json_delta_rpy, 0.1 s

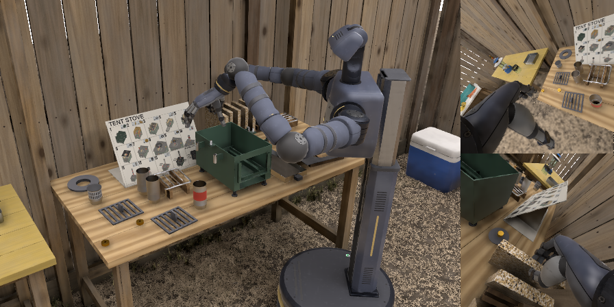R 609 -523 889, 0 0 -100, 76 65 0, 17, tips 15 30 124, 21 62 125, 4 62 125, -13 61 122, -28 61 109. L 566 273 1174, 0 0 -100, -100 0 0, 96, tips 15 12 123, 21 -106 124, 4 -106 125, -13 -107 122, -28 -104 102. Base. Camera 383 1766 1836, 6 -89 -46, -100 -7 1

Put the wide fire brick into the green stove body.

{"right": {"position": {"x": -0.7, "y": 0.4, "z": 4.9}, "grip": 0.00, "thumb": {"thumb_x": 0.1, "thumb_y": 5.4, "thumb_z": -2.7}, "index": {"index_x": -1.0, "index_y": -2.4, "index_z": -1.4}, "middle": {"middle_x": 0.0, "middle_y": -2.0, "middle_z": -0.6}, "ring": {"ring_x": -0.2, "ring_y": -1.5, "ring_z": -1.5}}}
